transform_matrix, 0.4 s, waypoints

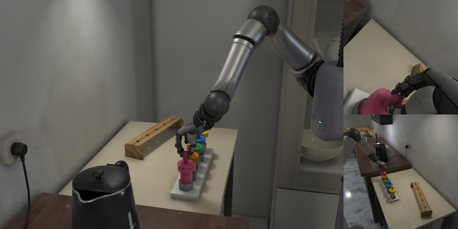R 513 -38 142, -1 0 -100, 73 -68 0, 11, tips 13 28 105, 20 52 106, 6 51 106, -8 36 47. Base. Camera 651 1008 658, -8 -94 -34, -100 10 -2
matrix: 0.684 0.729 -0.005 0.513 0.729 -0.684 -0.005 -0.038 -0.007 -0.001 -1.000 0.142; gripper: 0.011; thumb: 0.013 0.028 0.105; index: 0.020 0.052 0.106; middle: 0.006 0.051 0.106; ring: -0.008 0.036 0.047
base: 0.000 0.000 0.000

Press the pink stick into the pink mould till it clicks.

matrix: 0.684 0.730 -0.005 0.513 0.730 -0.684 -0.005 -0.037 -0.007 0.000 -1.000 0.129; gripper: 0.000; thumb: 0.013 0.038 0.101; index: 0.019 0.048 0.104; middle: 0.005 0.046 0.104
